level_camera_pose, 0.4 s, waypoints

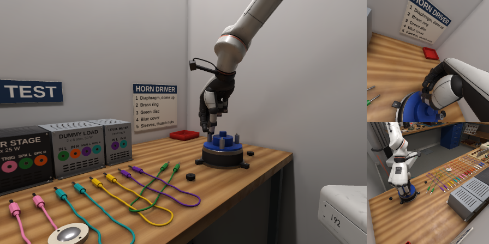R 96 124 724, 1 100 -1, -18 1 98, 17, tips 21 47 176, 33 85 177, 9 85 177, -14 60 80, -31 59 72. Base. Camera 1038, 0 14 99, 100 0 0
R524531431501600499482501598017t500500500i500500500m500500500r500500500l500500500 B500500500

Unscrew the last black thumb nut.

R524531431500600499498501600019t500498500i500502500m500501500r499500500l501499500
